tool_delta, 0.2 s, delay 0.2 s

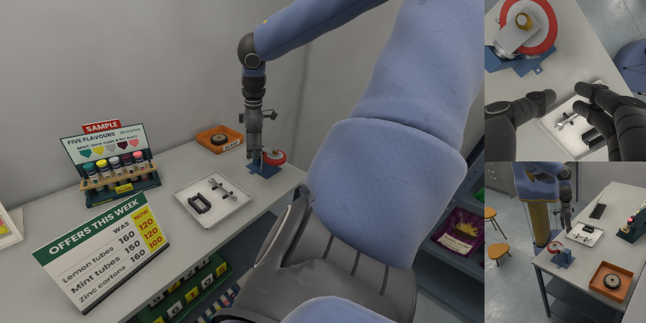R 39 414 680, 1 100 0, 5 0 -100, 24, tips 0 -24 175, 15 22 177, -15 22 177. Base. Head -62 34. Camera 581, 0 56 83, 100 0 0

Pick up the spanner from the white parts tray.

R480514501499500429508t500497502i500504501m500504501 B500500500 E500500
